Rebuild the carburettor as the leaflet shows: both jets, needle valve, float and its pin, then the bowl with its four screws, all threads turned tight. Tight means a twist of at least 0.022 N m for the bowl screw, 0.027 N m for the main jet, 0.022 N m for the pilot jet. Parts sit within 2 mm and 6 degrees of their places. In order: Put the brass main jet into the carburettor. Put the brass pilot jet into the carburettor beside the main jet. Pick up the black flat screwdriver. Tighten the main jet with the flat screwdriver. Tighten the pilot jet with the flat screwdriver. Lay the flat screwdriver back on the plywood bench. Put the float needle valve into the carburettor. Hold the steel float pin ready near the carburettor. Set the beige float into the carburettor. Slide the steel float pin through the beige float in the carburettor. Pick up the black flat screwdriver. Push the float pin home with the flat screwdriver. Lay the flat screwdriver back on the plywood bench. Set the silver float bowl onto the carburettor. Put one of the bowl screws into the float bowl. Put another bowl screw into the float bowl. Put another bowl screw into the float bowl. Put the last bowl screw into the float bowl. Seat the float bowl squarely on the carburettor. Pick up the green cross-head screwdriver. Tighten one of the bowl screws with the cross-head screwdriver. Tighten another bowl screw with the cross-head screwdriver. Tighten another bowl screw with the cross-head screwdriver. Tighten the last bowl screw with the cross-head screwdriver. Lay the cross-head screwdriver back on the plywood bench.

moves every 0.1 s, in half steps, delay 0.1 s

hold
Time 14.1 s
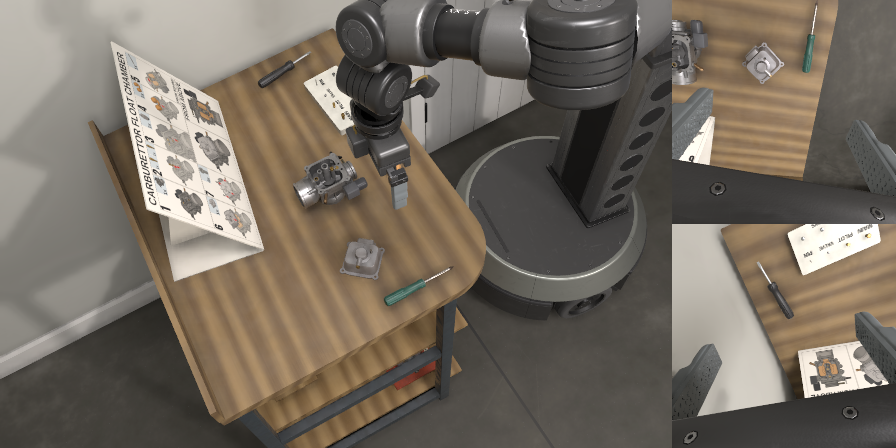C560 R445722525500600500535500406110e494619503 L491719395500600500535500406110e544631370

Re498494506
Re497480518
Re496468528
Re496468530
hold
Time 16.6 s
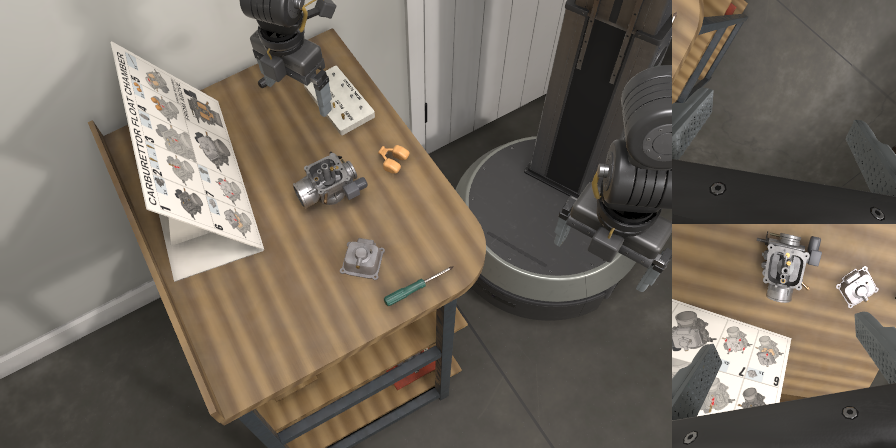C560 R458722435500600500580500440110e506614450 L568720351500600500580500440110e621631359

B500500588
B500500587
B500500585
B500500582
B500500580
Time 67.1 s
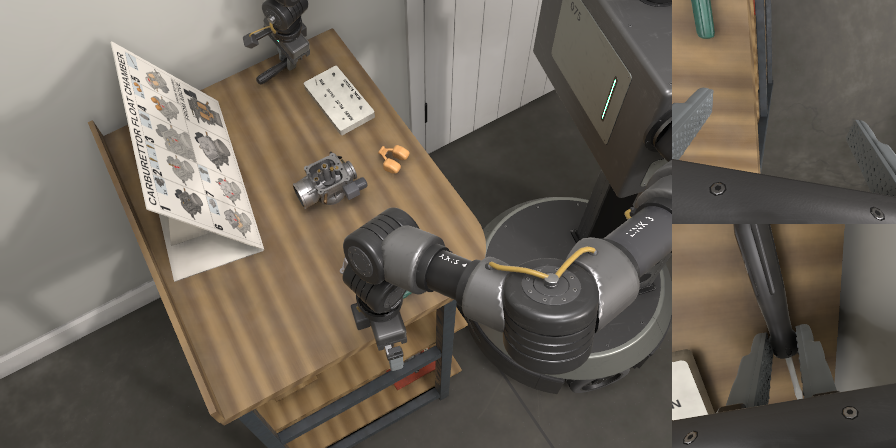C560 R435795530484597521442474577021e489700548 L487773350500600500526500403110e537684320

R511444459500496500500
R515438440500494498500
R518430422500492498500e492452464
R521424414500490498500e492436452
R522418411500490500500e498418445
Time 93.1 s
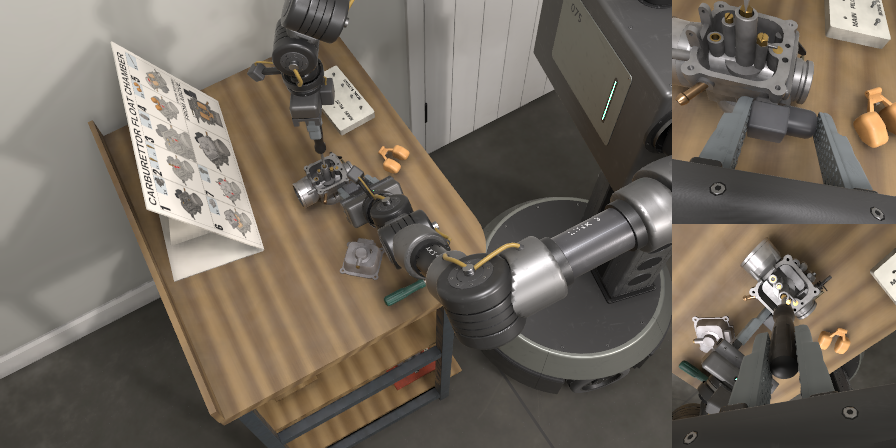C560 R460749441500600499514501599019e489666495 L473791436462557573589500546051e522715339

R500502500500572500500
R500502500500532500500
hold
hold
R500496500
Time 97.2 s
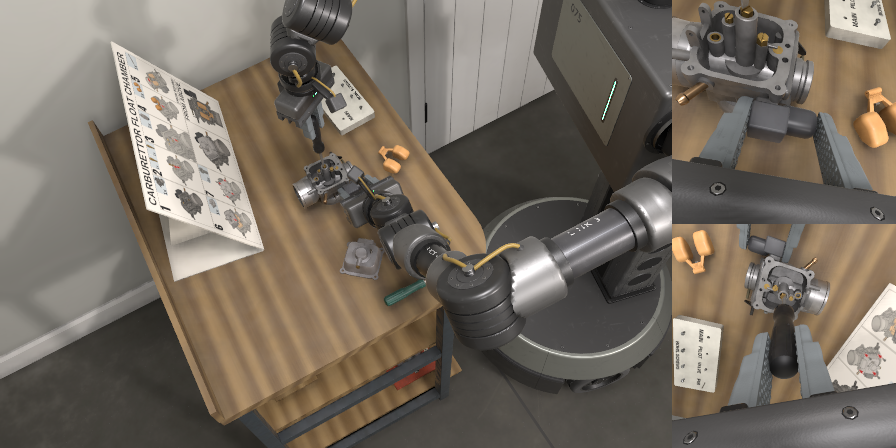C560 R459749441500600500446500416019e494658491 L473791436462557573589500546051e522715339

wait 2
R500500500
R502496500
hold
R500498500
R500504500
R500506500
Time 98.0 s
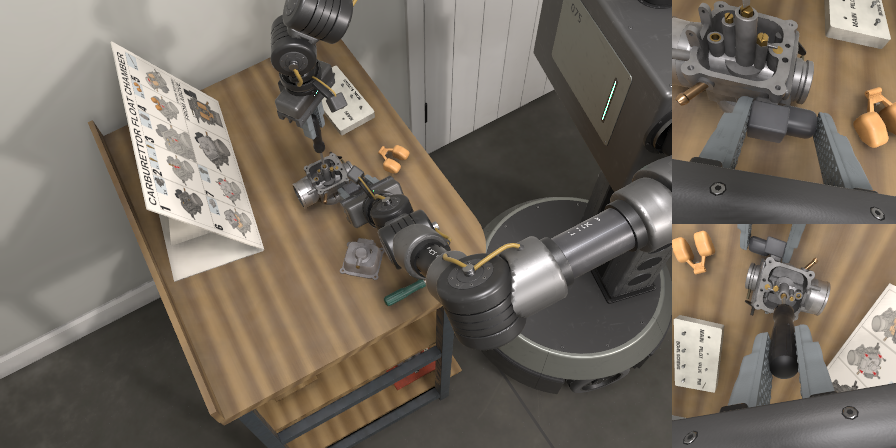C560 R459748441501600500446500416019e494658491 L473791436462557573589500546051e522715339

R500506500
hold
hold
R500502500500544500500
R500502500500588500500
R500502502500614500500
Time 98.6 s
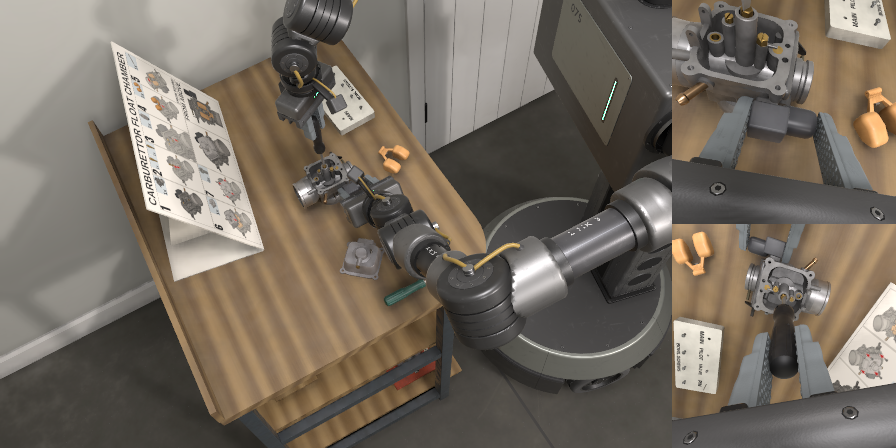C560 R460749441500600500433500426019e493660492 L473791436462557573589500546051e522715339

R500502502500616500500
R500502500500618500500
R500502500500616500500
R500502500500616500500e491514506
R500502500500616500500e495506503
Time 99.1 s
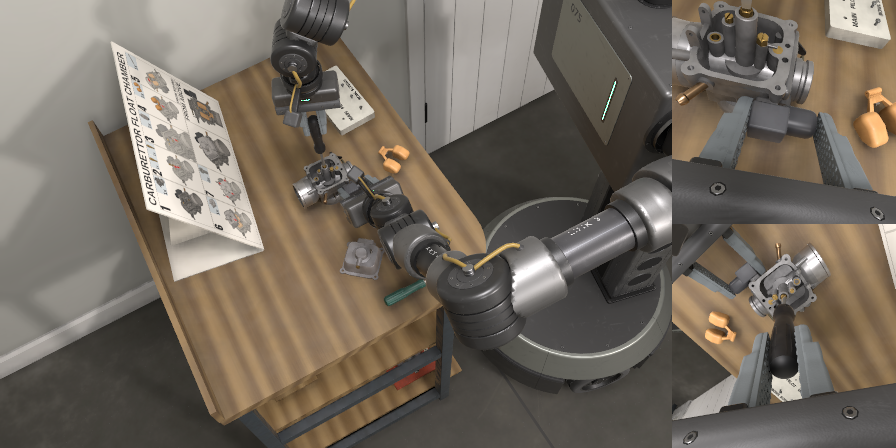C560 R460749441500600500401500514019e489665494 L473791436462557573589500546051e522715339

R500502500500616500500e500500500
R500502500500616500500e498504502
R500502500500616500500e500500500
R500502498500616500500
R500502498500616500500e500500498
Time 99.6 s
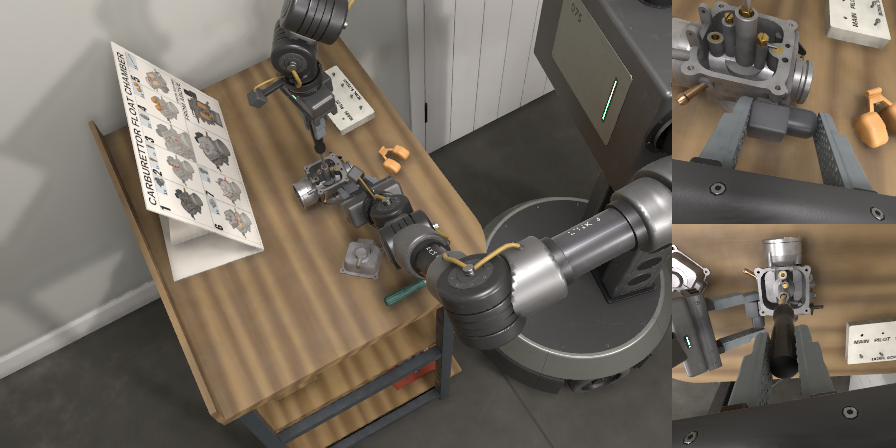C560 R460749441500600500457500590019e489665494 L473791436462557573589500546051e522715339

R500502498500616500500
R500502498500616500500e501498496
R498502500500610500500e500500498
R498502500500574500500
R500502500500532500500
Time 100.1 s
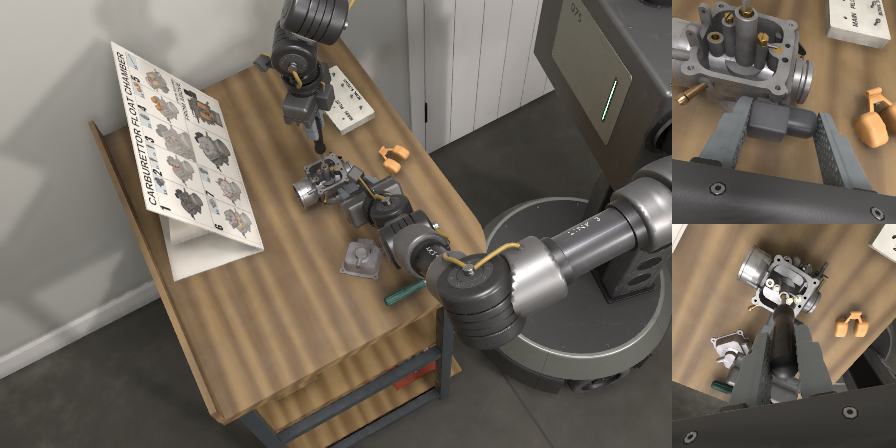C560 R460749441500600500541500591019e489665494 L473791436462557573589500546051e522715339

hold
R500500500
R500496500
R498490500
R498490500
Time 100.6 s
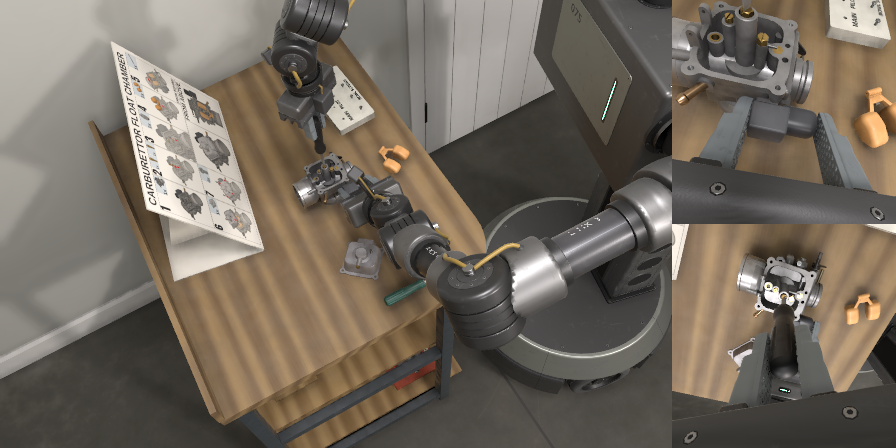C560 R460748441500600500553500585019e489665494 L473791436462557573589500546051e522715339

R500494500500494500500
R500498500500456500500
R500496500500414500500
R500494502500390500500
R500494502500386500500
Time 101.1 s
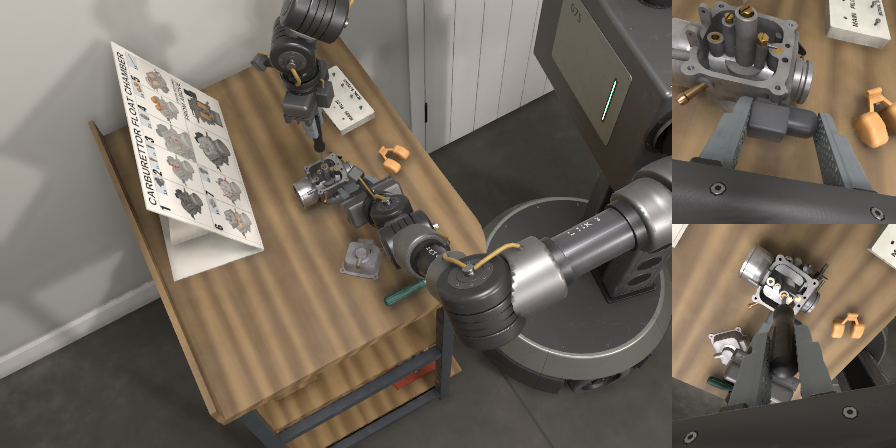C560 R460747441500600500519500598019e490663493 L473791436462557573589500546051e522715339

R500496502498384500500
R500496500498382500500
R500496500500384500500
R498494500500384500500e509486494
R498494500500384500500e502494498
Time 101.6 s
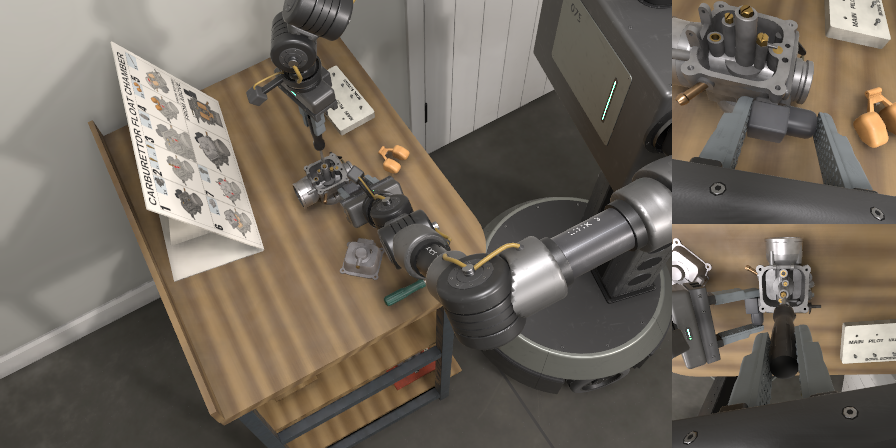C560 R460746441500600500429500571019e494658492 L473791436462557573589500546051e522715339

R498494500498384500500
R500496502500384500500e500500502
R500496500500384500500
R498496500500384500500e500502500
R498494500500384500500
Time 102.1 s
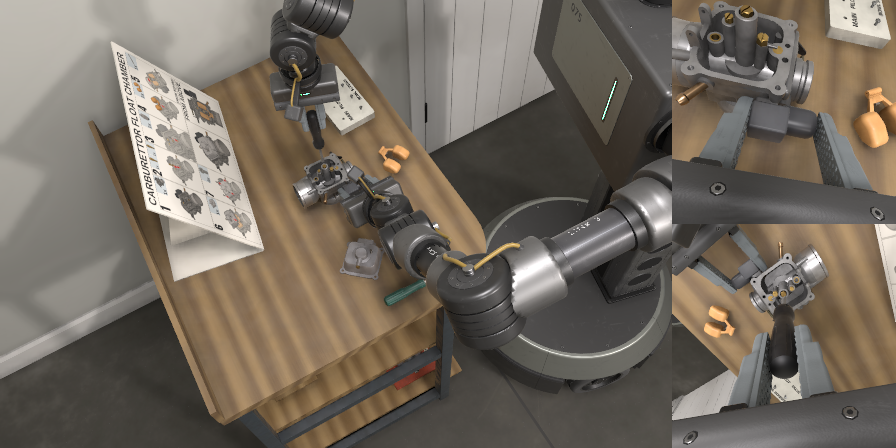C560 R459745441500600500402500480019e494657492 L473791436462557573589500546051e522715339

R500496500500382500500e507492497
R500496500500390500500
R500498500500428500500
R498498498500468500500
R500500500
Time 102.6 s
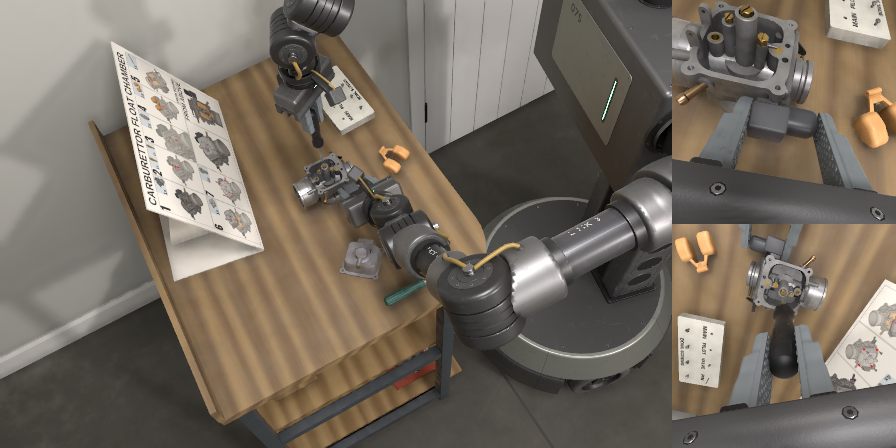C560 R459744441500600500447500415019e496654491 L473791436462557573589500546051e522715339

hold
hold
R500512500500502500500
R502522500498504498500
R502522500
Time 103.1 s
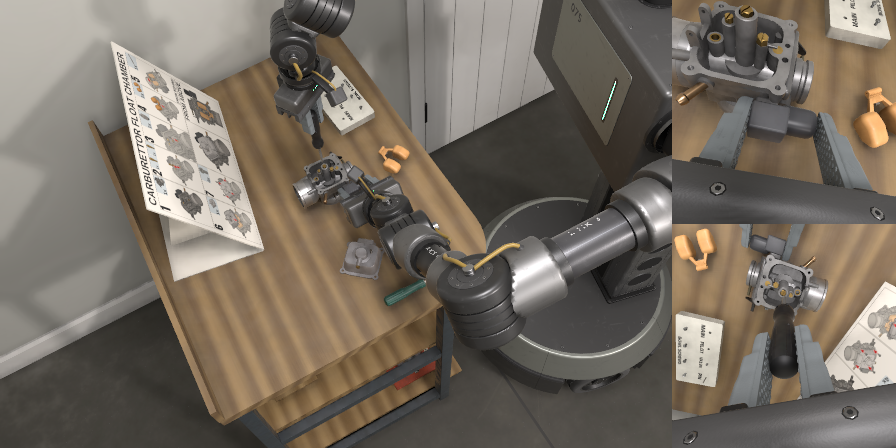C560 R459746441500600500447500415019e496655491 L473791436462557573589500546051e522715339

hold
R500502502
R502502500
R500504500
R500504500
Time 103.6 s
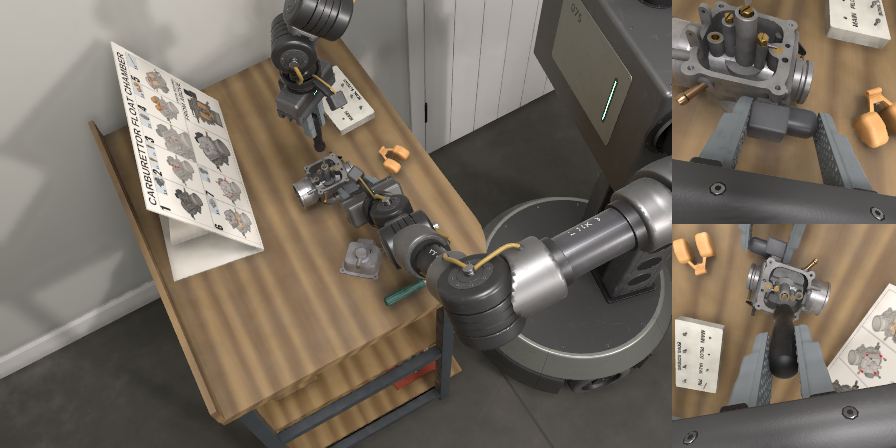C560 R460748441501600499446500416019e495656491 L473791436462557573589500546051e522715339

R500506500
R500508500
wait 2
R500500500
R498496500
hold
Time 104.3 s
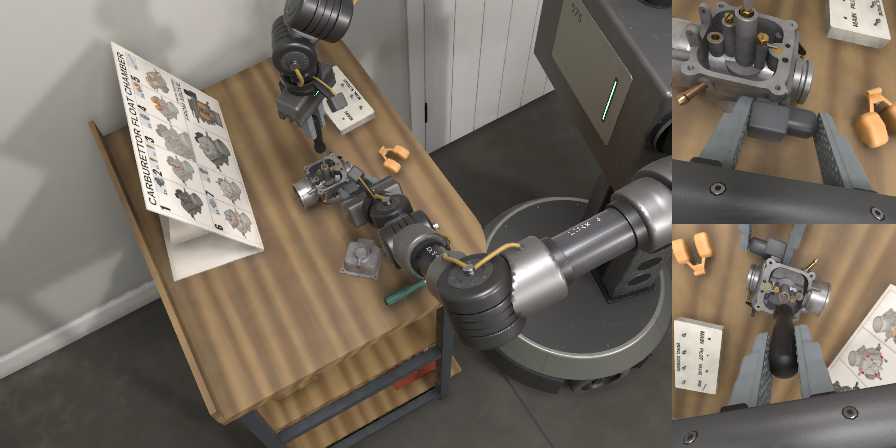C560 R460749441501600500446500416019e495657491 L473791436462557573589500546051e522715339

R500498502
R500504500
R500506500
hold
R500504500
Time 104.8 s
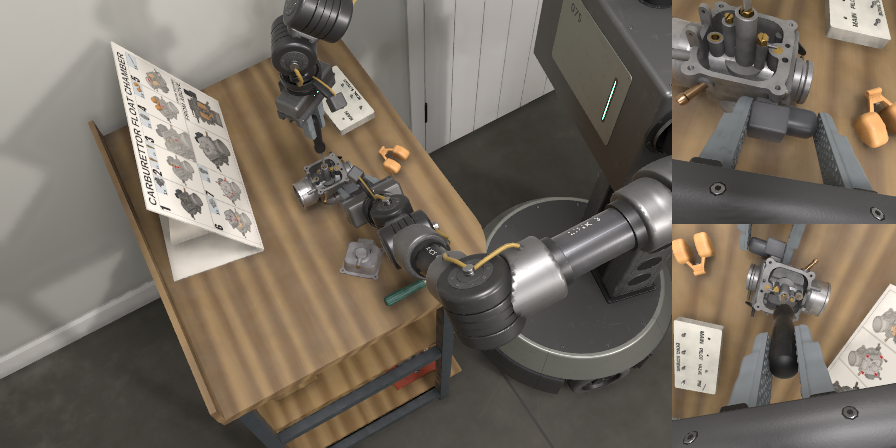C560 R460749441501600500446500416019e495657491 L473791436462557573589500546051e522715339

hold
hold
R500500500
R500496500
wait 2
R500504502
R498508500
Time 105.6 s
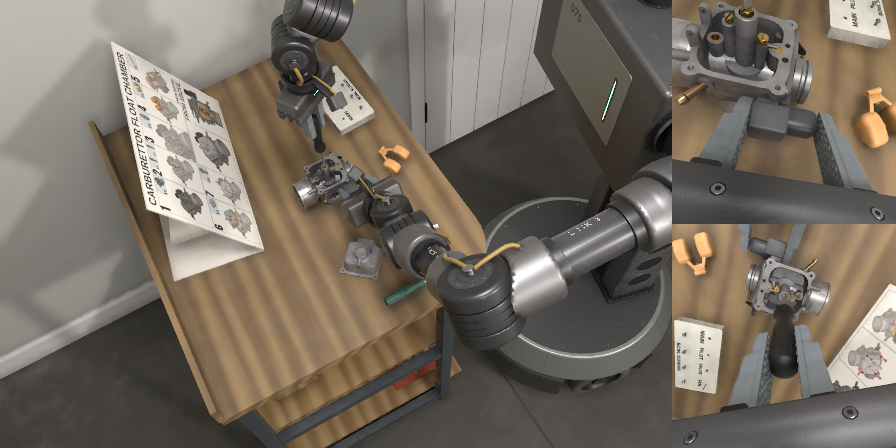C560 R460748441501600499446500416019e495657491 L473791436462557573589500546051e522715339

hold
hold
R500504500
hold
hold
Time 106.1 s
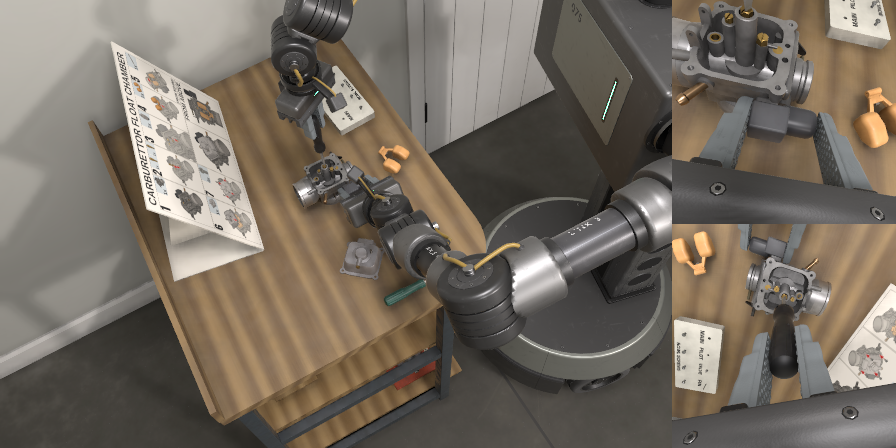C560 R460749441501600500446500416019e495657491 L473791436462557573589500546051e522715339

R498500500
R498496500
hold
R500498500
R500504500
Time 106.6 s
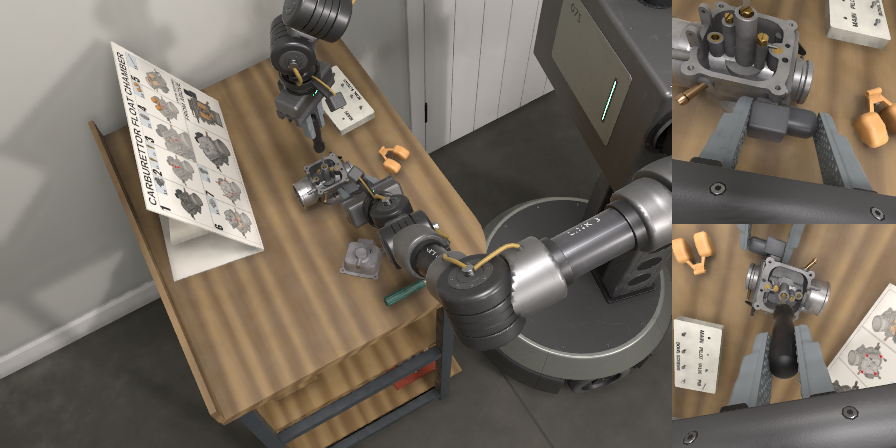C560 R459748441501600499446500416019e495657491 L473791436462557573589500546051e522715339

R500506500
R500506500
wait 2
R500500500
R500496500
hold
R500498500
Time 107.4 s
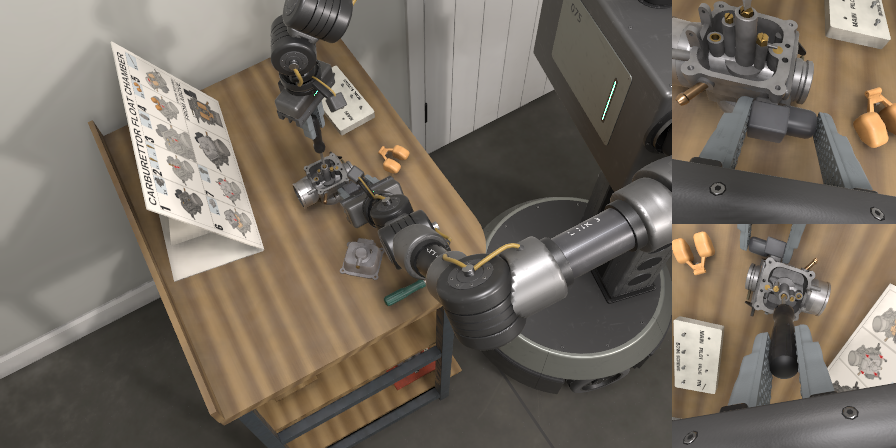C560 R459748441501600499446500416019e495657491 L473791436462557573589500546051e522715339

R500504500
R500506500
R500506500
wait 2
R500500500
R500494500
R502480500
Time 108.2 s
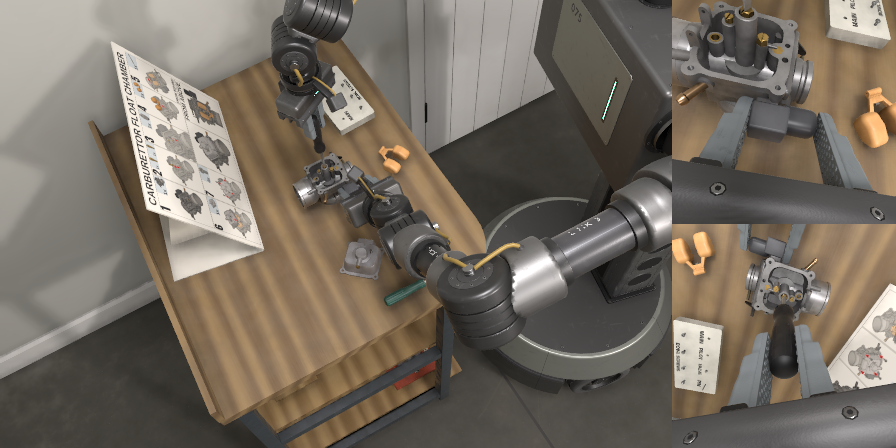C560 R460748441501600500446500416019e495657491 L473791436462557573589500546051e522715339

R500470500
R500476500
hold
R500498500
hold
hold
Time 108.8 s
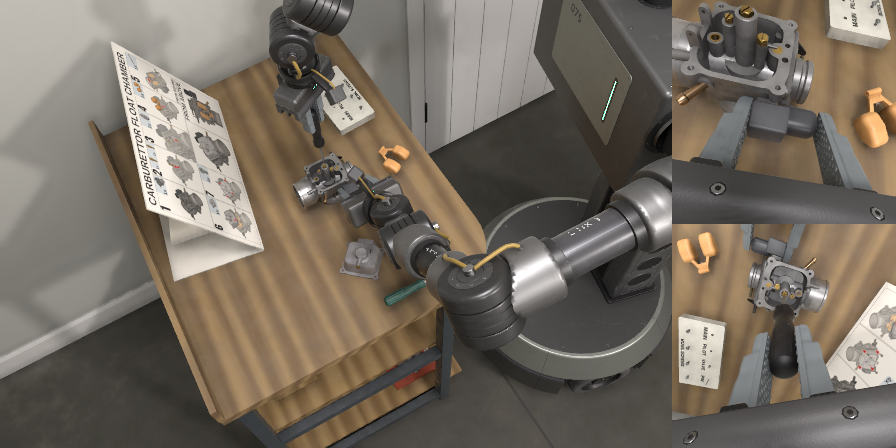C560 R460744441501600500446500416019e496655491 L473791436462557573589500546051e522715339

R500512500502500502500
R498522500
R498522498
hold
R500504500
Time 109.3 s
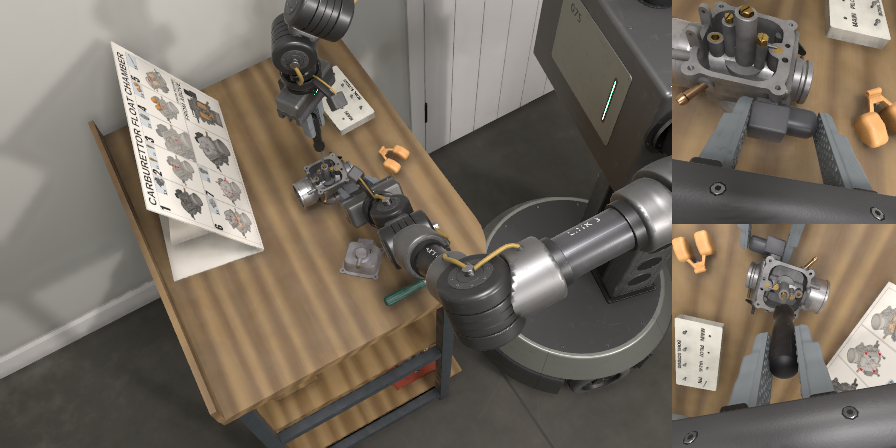C560 R459748441500600500446500416019e495656490 L473791436462557573589500546051e522715339

hold
R500504502
R500504500
R500506500
R500506500
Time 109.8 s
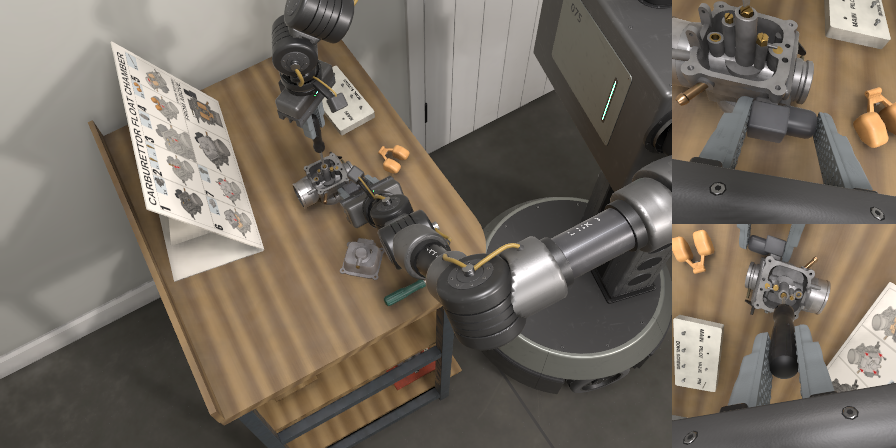C560 R459749441500600500446500416019e495657491 L473791436462557573589500546051e522715339

hold
R500504500
hold
hold
R500500500
R502496500
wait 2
R500504500
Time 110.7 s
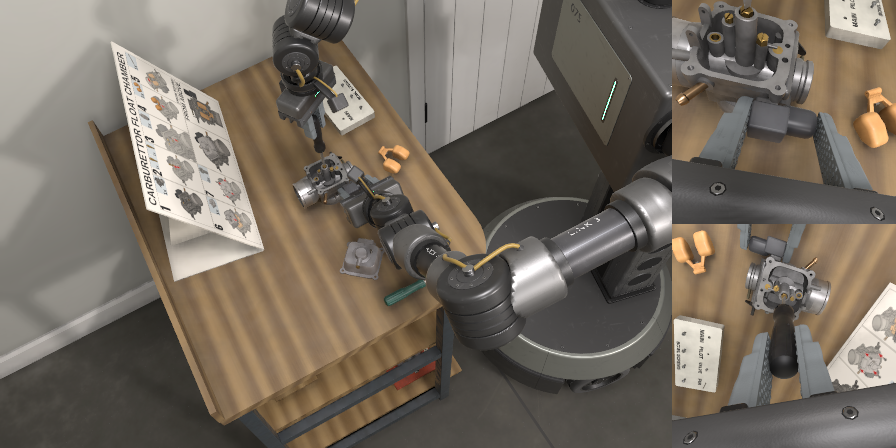C560 R460748441500600500446500416019e495656491 L473791436462557573589500546051e522715339

R500506500
R500506500
hold
hold
R498500500
R498496500
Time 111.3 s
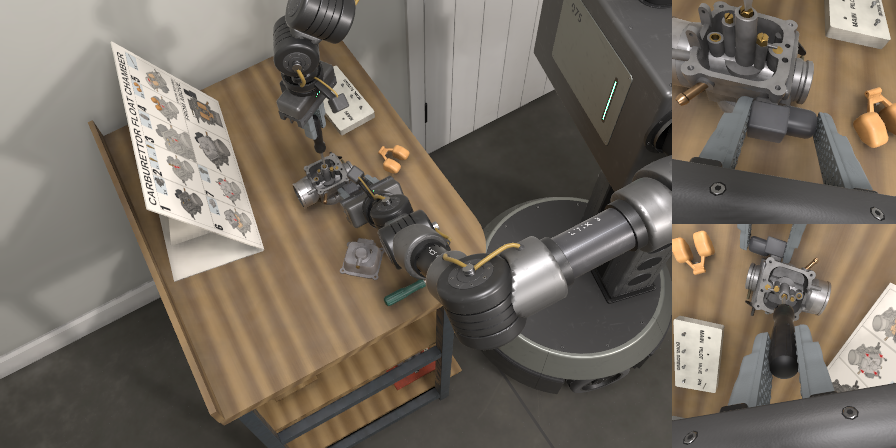C560 R460749441500600500446500416019e495657491 L473791436462557573589500546051e522715339

hold
R500498500
R500504500
R500506500
R500506500
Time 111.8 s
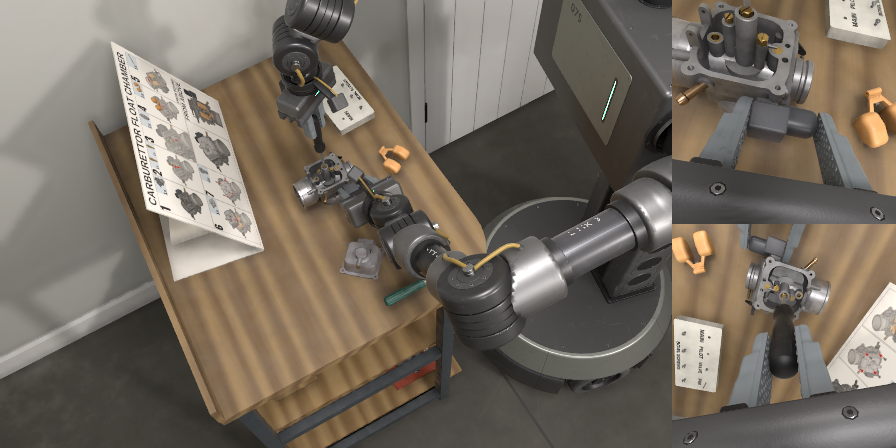C560 R460749441500600500446500416019e495657491 L473791436462557573589500546051e522715339

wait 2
R500500500
R502496500
hold
R500498500
R500504500
R500506500
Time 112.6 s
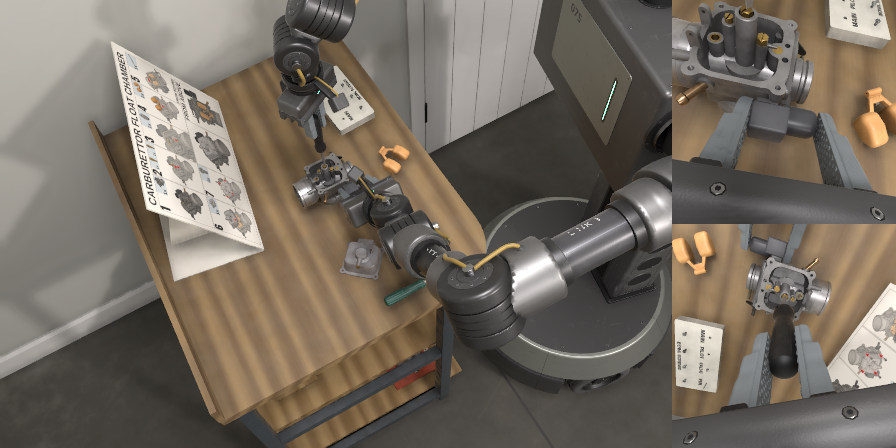C560 R460748441500600500446500416019e495657491 L473791436462557573589500546051e522715339

R500506500
hold
hold
R498500500
R498496500
hold
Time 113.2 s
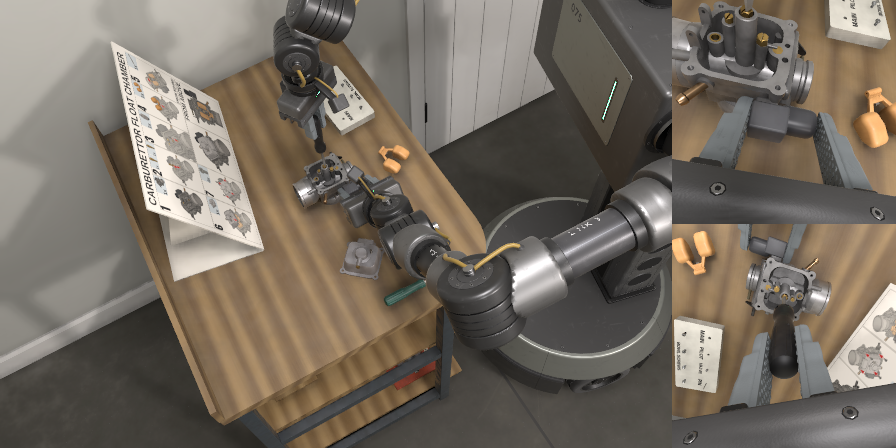C560 R460749441500600500446500416019e495657491 L473791436462557573589500546051e522715339

hold
R500504500
R500506500
R500506502
hold
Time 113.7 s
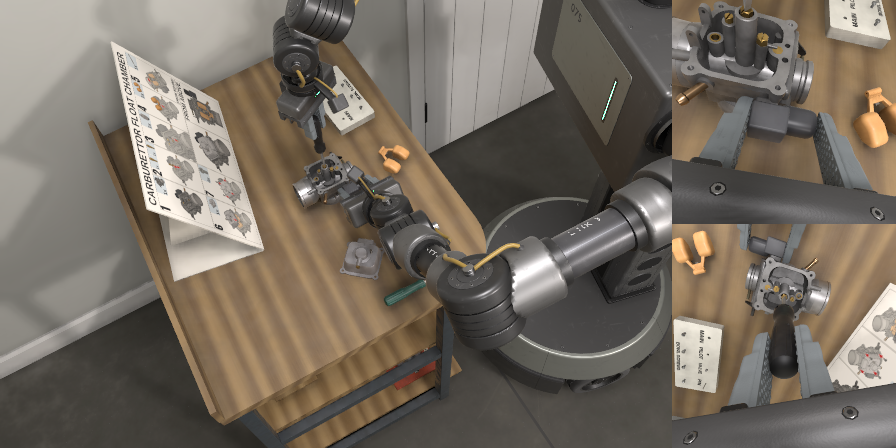C560 R460749441500600500446500416019e495657491 L473791436462557573589500546051e522715339

hold
R498500500
R498494500
R498480500
R500470500
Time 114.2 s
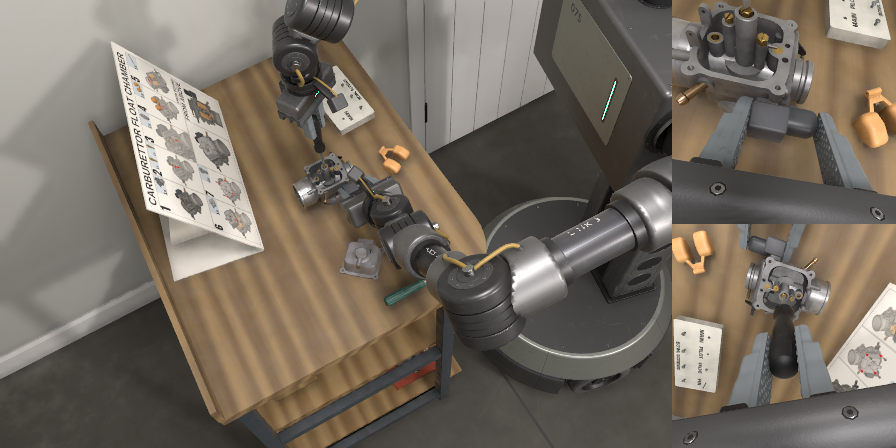C560 R460747441500600500446500416019e495656491 L473791436462557573589500546051e522715339

R500476500
hold
hold
hold
hold
R500512500
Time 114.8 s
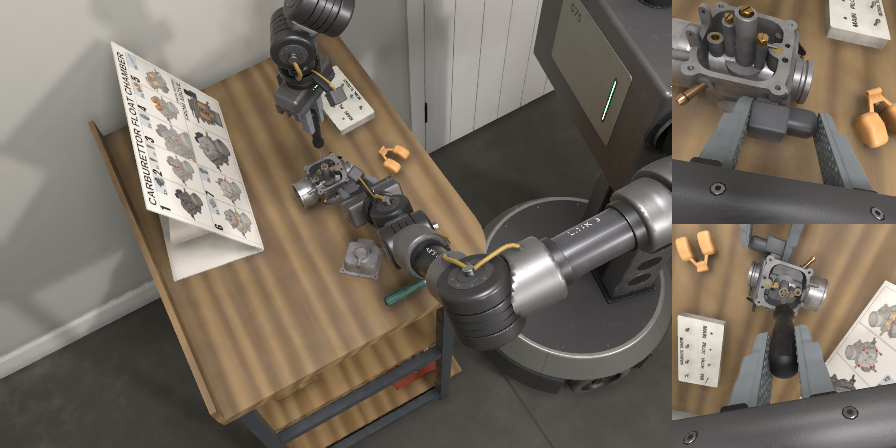C560 R460744441500600500446500416019e496654491 L473791436462557573589500546051e522715339

R500522500
R502520502500498500500
R500508502
R500502500
R500504500
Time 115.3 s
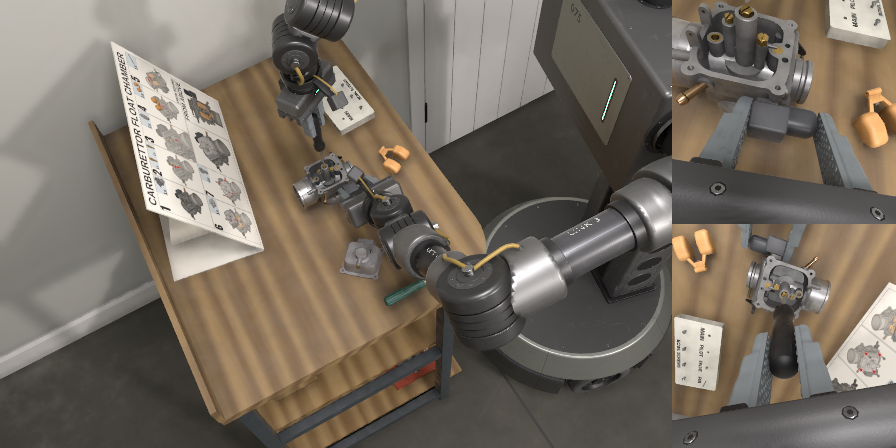C560 R460748441500600500447500415019e495656491 L473791436462557573589500546051e522715339

hold
R500504500
R500504500
R500508500
hold
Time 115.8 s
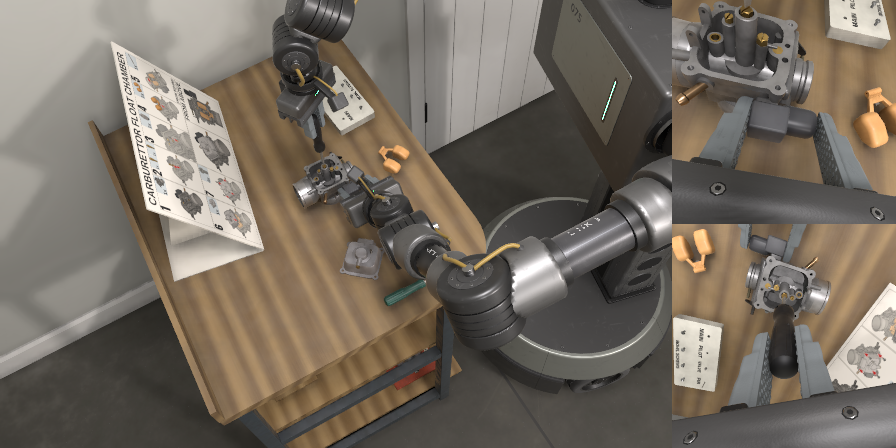C560 R460748441500600500447500415019e495657491 L473791436462557573589500546051e522715339

hold
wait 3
R498502500
hold
hold
hold
